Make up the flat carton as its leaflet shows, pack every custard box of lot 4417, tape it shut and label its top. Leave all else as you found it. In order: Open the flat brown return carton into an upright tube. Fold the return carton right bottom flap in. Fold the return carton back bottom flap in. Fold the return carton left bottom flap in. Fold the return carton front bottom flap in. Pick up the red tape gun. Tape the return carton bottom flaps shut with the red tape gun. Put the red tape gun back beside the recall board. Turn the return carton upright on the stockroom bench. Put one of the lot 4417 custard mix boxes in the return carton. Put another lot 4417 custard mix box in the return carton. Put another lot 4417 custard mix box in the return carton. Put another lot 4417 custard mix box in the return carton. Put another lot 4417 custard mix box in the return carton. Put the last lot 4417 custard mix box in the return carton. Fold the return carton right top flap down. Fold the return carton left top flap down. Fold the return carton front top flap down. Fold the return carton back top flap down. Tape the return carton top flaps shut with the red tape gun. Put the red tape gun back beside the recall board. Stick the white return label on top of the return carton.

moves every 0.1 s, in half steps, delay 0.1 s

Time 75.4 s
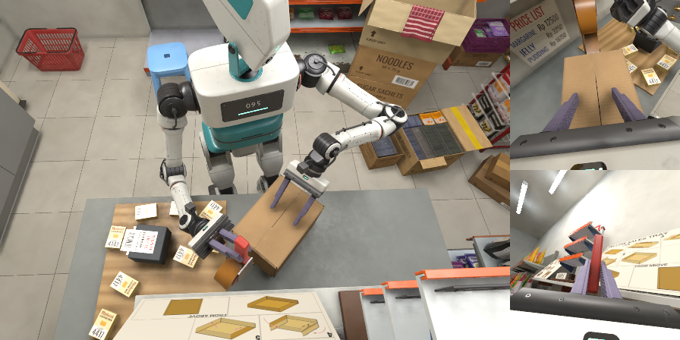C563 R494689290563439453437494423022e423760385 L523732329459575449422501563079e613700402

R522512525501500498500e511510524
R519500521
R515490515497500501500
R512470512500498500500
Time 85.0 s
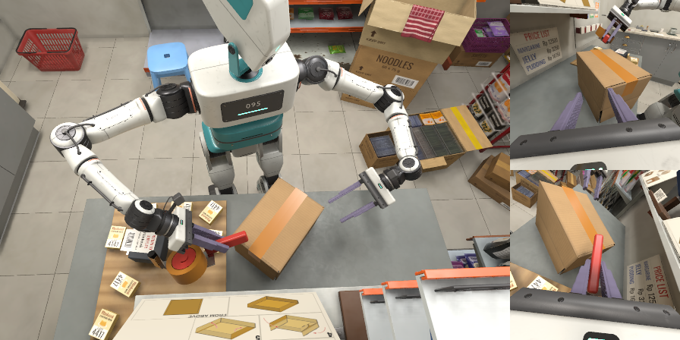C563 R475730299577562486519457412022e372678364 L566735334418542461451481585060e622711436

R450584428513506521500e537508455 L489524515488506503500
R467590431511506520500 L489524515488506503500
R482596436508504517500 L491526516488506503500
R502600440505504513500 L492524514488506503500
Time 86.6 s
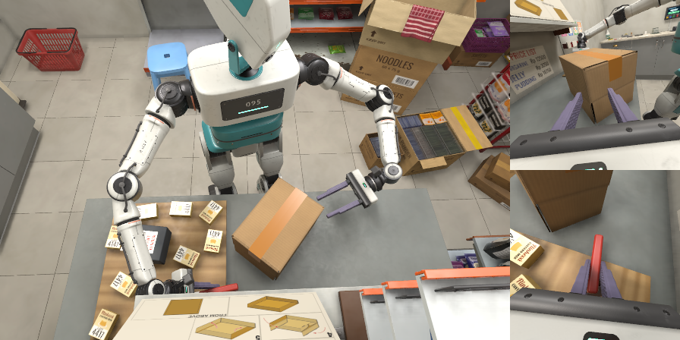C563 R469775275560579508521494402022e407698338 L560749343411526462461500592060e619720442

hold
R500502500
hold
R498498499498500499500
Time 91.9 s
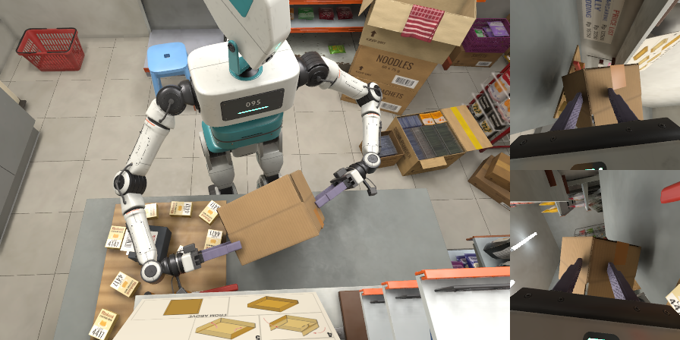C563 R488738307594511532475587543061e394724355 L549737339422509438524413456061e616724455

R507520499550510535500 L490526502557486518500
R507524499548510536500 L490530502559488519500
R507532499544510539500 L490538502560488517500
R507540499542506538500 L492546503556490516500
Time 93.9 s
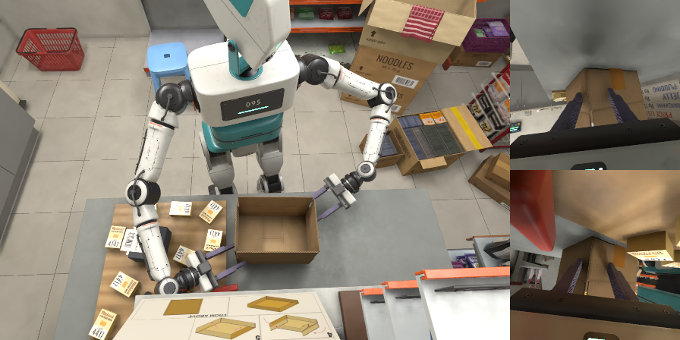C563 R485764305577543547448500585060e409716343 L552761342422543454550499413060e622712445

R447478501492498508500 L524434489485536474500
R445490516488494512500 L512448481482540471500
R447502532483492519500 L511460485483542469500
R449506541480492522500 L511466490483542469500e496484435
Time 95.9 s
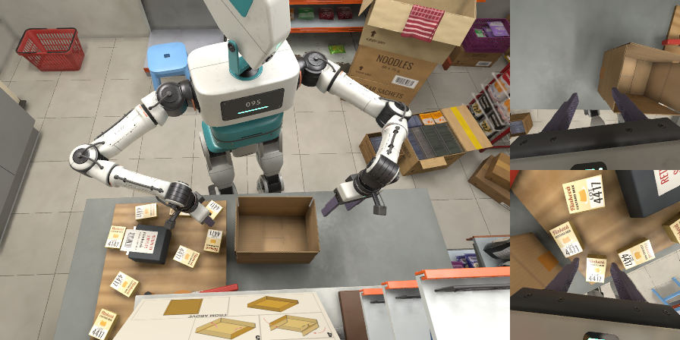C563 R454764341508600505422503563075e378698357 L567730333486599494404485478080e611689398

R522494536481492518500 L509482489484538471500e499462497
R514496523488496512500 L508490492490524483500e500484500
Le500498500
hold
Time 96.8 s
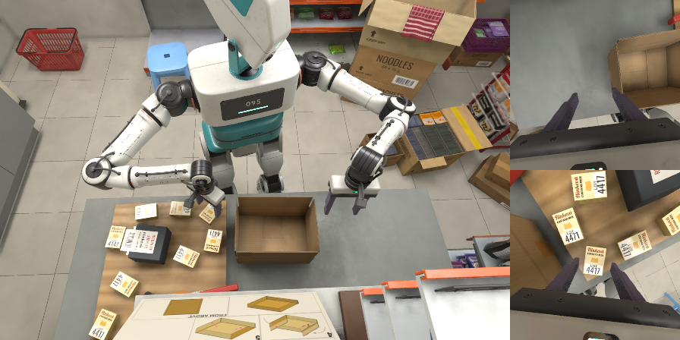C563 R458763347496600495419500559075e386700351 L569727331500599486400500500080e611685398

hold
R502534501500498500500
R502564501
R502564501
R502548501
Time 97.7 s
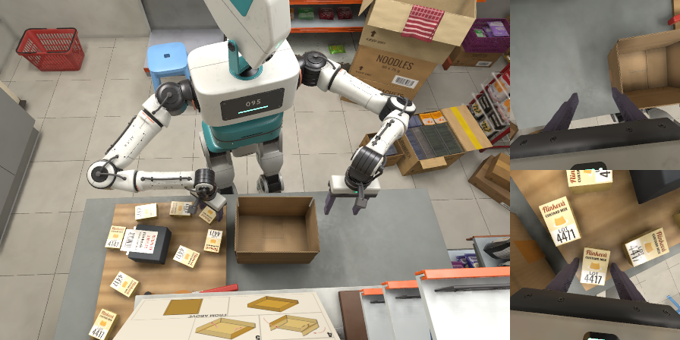C563 R458777347496600495419500558075e386706352 L569727331500599486400500500080e611685398

R500500500500500500497
hold
hold
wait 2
R500500500500500500497
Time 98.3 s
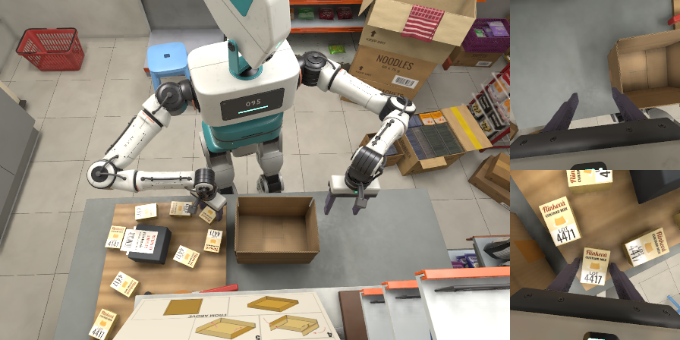C563 R458777347496600495419500558072e386706352 L569727331500599486400500500080e611685398

hold
R500500500500500500497
hold
R500500500500500500497
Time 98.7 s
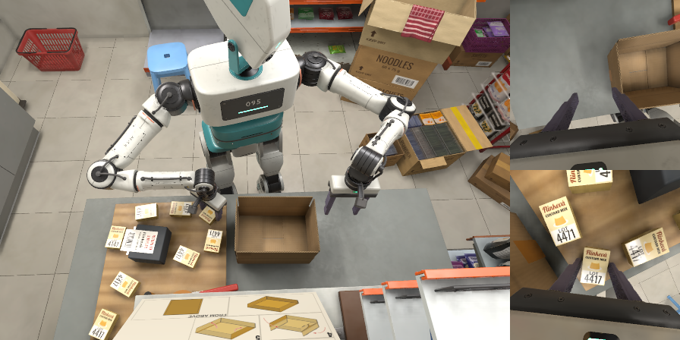C563 R458777347496600495419500558063e386706352 L569727331500599486400500500080e611685398

hold
R500500500500500500497
hold
R500500500500500500497
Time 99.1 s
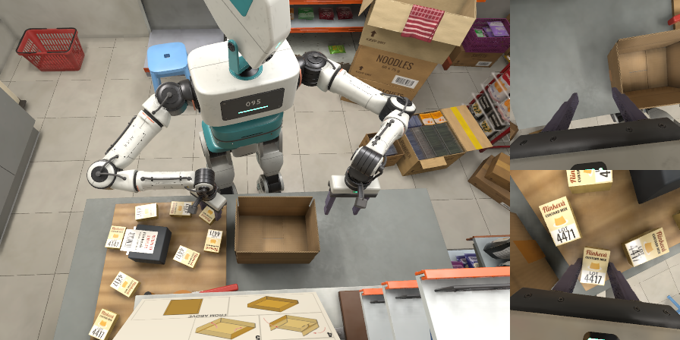C563 R458777347496600495419500558060e386706352 L569727331500599486400500500080e611685398

hold
R500500500500500500497
hold
R500500500500500500497
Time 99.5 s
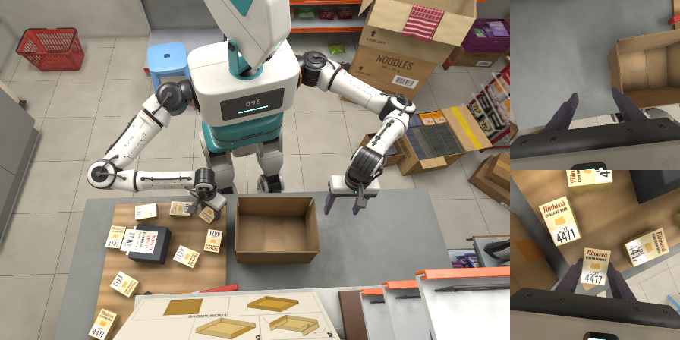C563 R458777347496600495419500558054e386706352 L569727331500599486400500500080e611685398

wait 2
R501490498
R502446490500496500500
R506398481500490500500
R510380467500482500500
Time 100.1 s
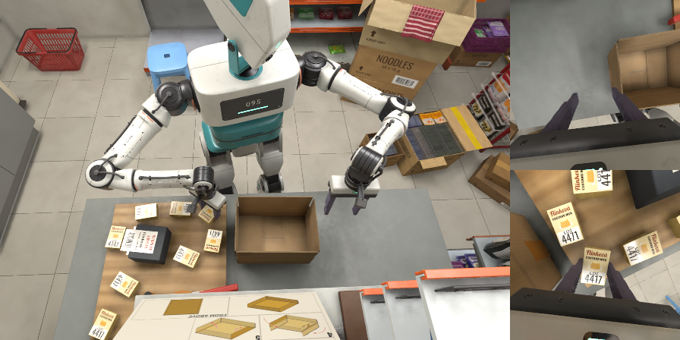C563 R459762344497600494416500554054e386702351 L569727331500599486400500500080e611685398

R517382455500474500500
R529388449500470500500e538450467
R541392446499470502500e547432462
R556400446499470502500e560416463 Le501500498
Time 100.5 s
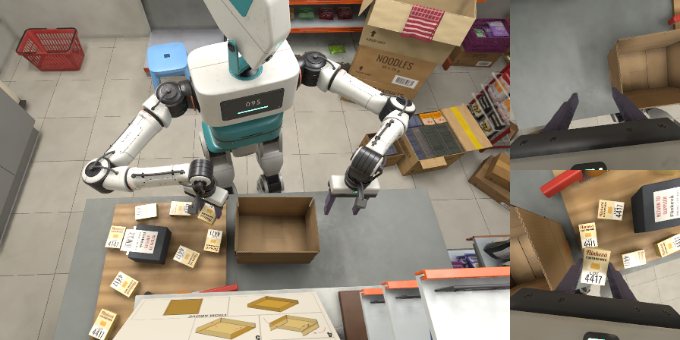C563 R465740334498600494407500536054e393690344 L569727331500599486400500500080e611685398

R571410446500470500500e571410467
R588428449500472500500e583424470
R601446452500476500500e596440474
R614468458498478499500e605460478
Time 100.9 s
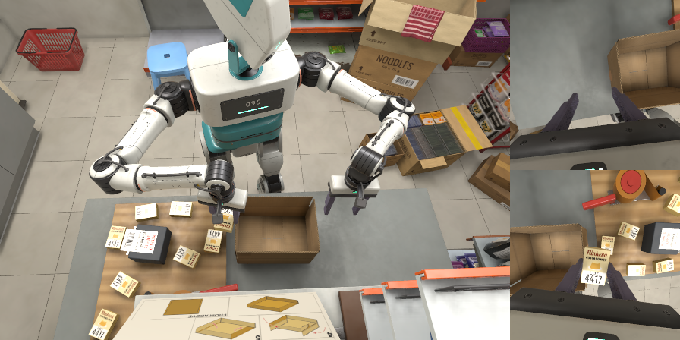C563 R487723321499600494401499514054e412673337 L569727331500599486400500500080e611685398

R621486463498482499500e616480483
R625506469498486499500e622496490
R625522473498488499500e618506499 L500500500
R622536479497492497500e615514506
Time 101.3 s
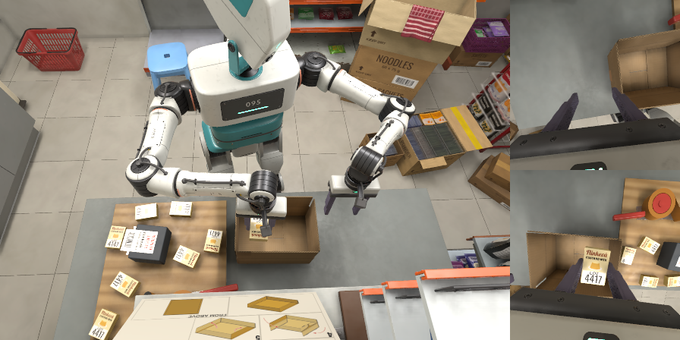C563 R510724315499600494400499503054e439670334 L569727331500599486400500500080e611685398

R614548484497496497500e607522514
R587568490499496497500e586534513
R557586494e549544508
R528602497
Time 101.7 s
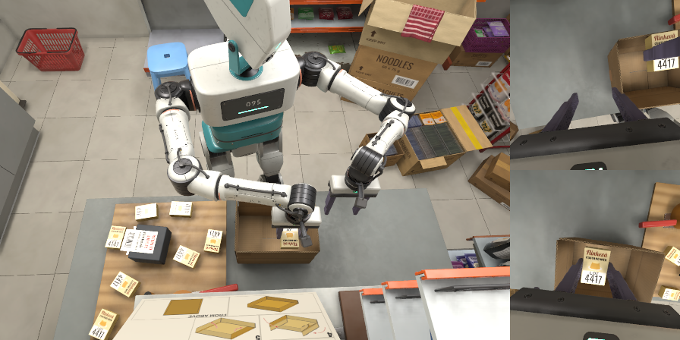C563 R530737313499600494400499500054e458676337 L569727331500599486400500500080e611685398

R507612499
R500616500
R500612500
R500604500
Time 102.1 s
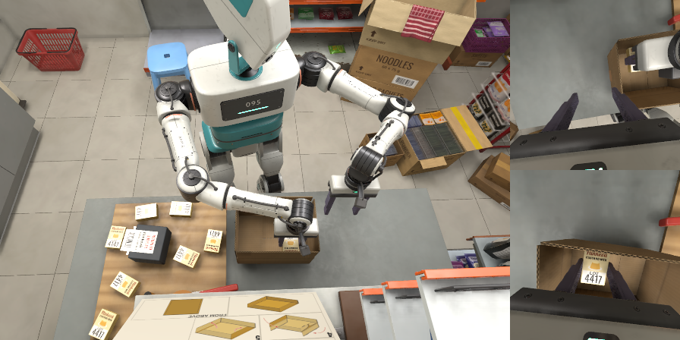C563 R531762312500600494400500500054e458690336 L569727331500599486400500500080e611685398

R500592500
R500568500
R500542500
R500520500
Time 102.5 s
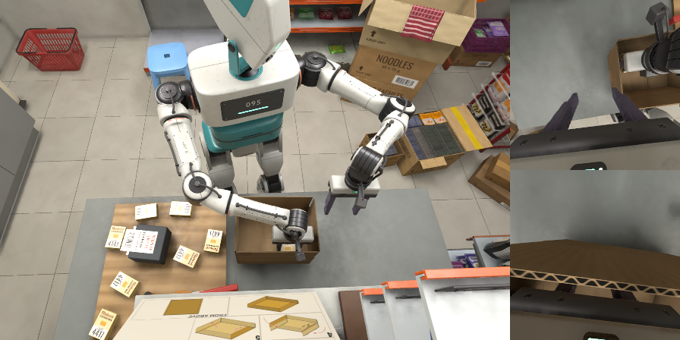C563 R531777312500600494400500500054e459699338 L569727331500599486400500500080e611685398

hold
hold
R500500500500500500521
hold
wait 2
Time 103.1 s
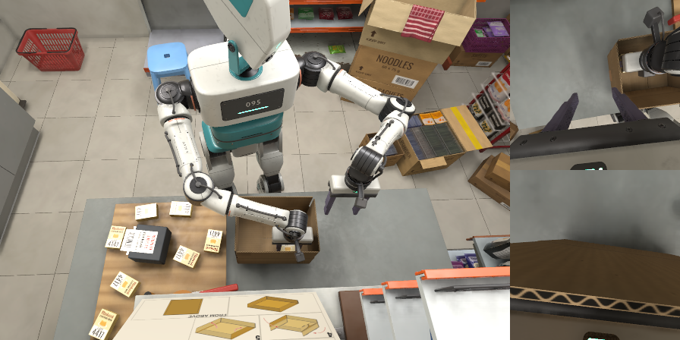C563 R531778312500600493400500500066e459699338 L569727331500599486400500500080e611685398

hold
hold
R498492499
R498460499
R500424500
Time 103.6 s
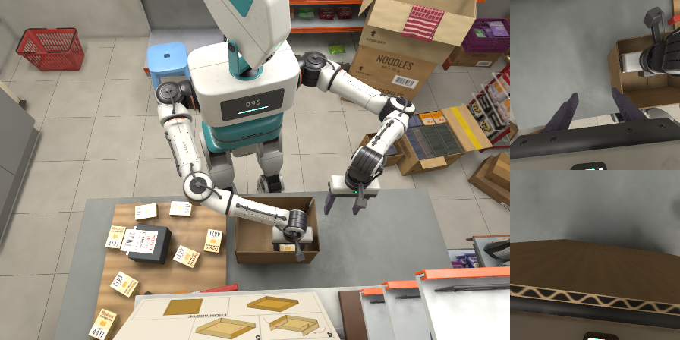C563 R530777312500600493400500500075e459697337 L569727331500599486400500500080e611685398

R502396501e497440492
R502378501e500456496 Le503492503
R500370500e500434500 Le502492501
R492374499e497420501
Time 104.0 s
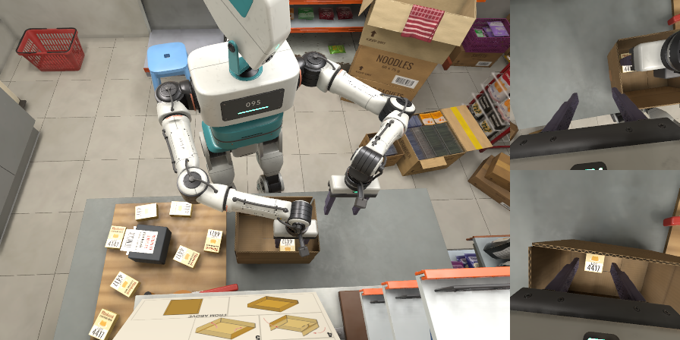C563 R531753312501600493400501500075e458685336 L569727331500599486400500500080e611684398

R471384492499502502500
R445404487497502501500
R414428476496502500500
R392452466495504502500
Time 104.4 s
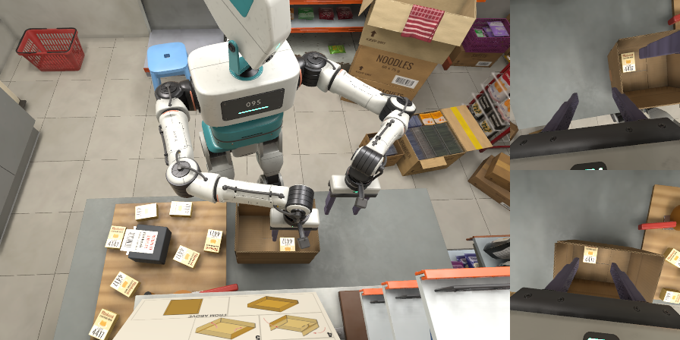C563 R519727309500600491400500501075e447674334 L569727331500599486400500500080e611685398

R380474461495506502500e393488491
R377490457495506502500e392494497
R378500456492506503500e395502505
R378508454492506503500e399512511
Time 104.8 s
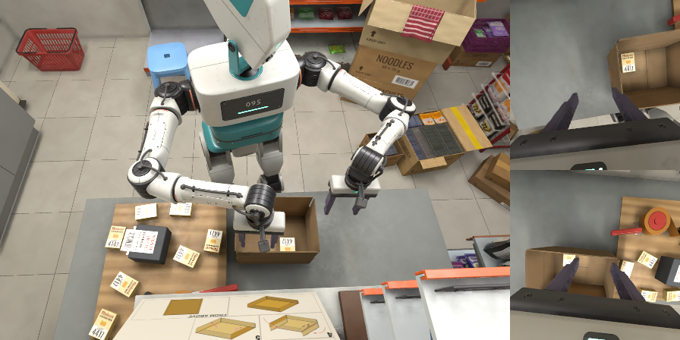C563 R496723302499599486400500505075e423672334 L569727331500599486400500500080e611685398

R378516454492508503500e403516517
R378522454492508503500e407518523
R381528453490508502500e414518528
R383532454490508502500e418516534
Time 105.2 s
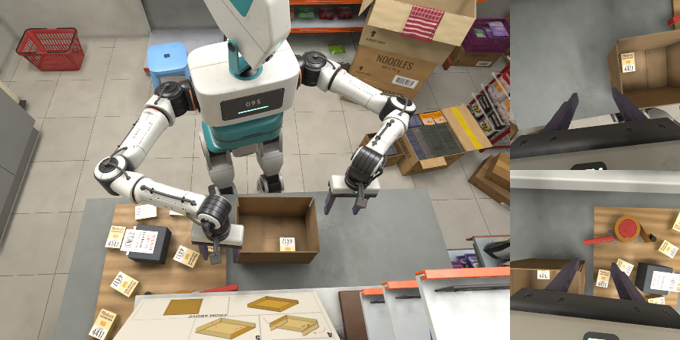C563 R469727292497598480401499511075e402676339 L569727331500599486400500500080e611684398

R383536454490506502500
R384536452490508502500
R385540453490508502500
R385542453490508502500
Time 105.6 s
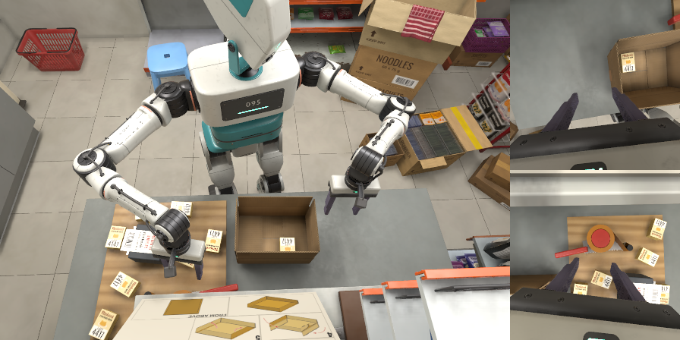C563 R442735282494596473401499517075e387681348 L569727331500599486400500500080e611685398

R385544453490508502500
R385546453488508502500e458516536
R387548453488508502500e467510531
R389548454490508502500
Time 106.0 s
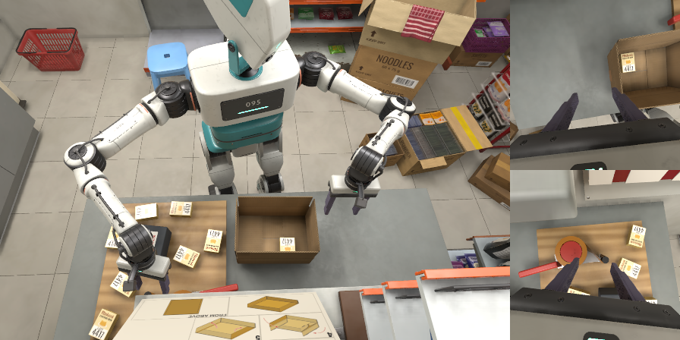C563 R417745271491594466403499522075e378685356 L569727331500599486400500500080e611685398

R389550454490508502500
R388552456488508502500
R388554456488508502500
R398550458490506502500
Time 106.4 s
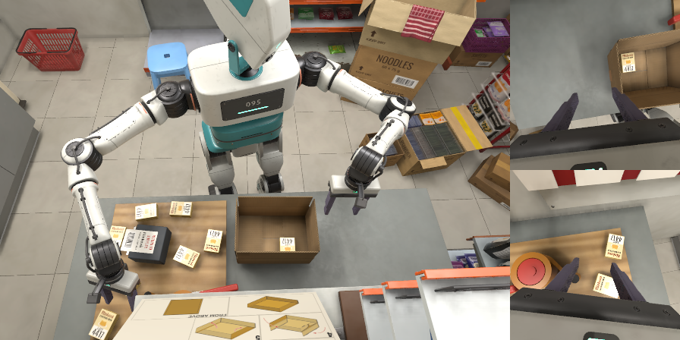C563 R392757262488591460404500528075e375689359 L569727331500599486400500500080e611685398

R439530474493504501500
R482508490
hold
hold
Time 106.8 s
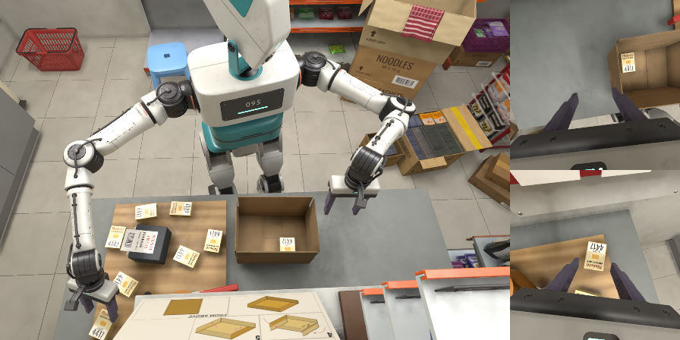C563 R380762258486589457405500531075e375691359 L569727331500599486400500500080e611685398

hold
hold
R503500499
R503500499
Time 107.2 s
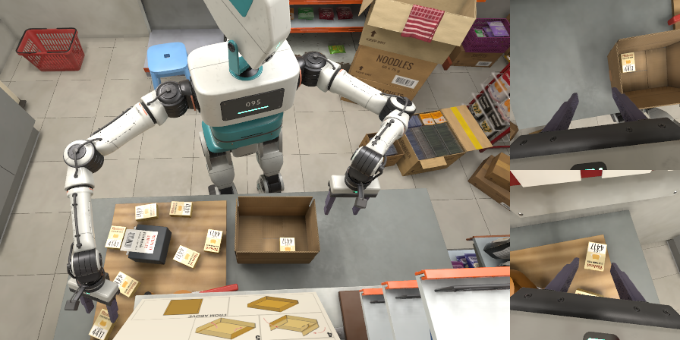C563 R381762257486589457405500531075e375691359 L569727331500599486400500500080e611685398

hold
hold
R495520487
R490542474500502500500
R489550469500504500500
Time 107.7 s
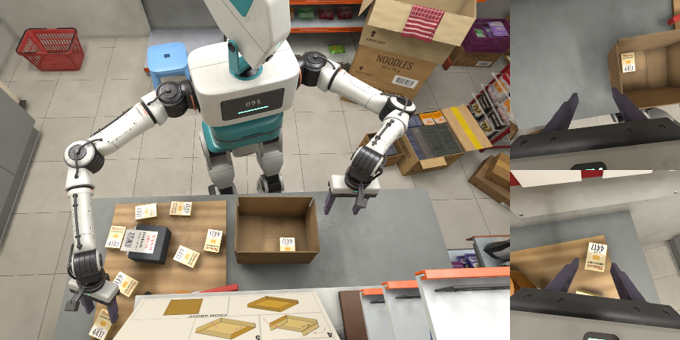C563 R380765255486589457405500531075e378693356 L569727331500599486400500500080e611685398

R491546474e531514470
R494538484
R496528494
R500516500
